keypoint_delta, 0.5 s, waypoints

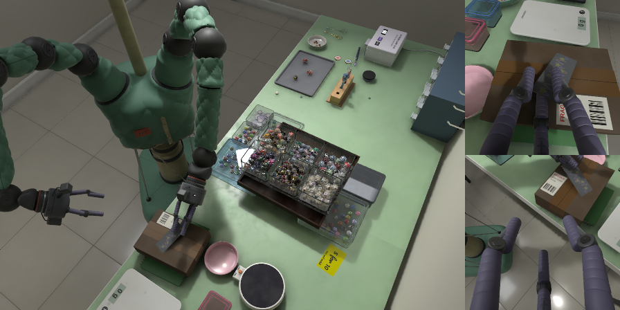R -475 968 508, 81 57 14, 43 -41 -80, 59. L -232 1049 464, -34 44 -83, -88 -45 13, 24. Camera 1144, -5 81 58, 100 6 0

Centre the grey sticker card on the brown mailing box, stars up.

R500500500503498496499502504 L537489532497498500505502498
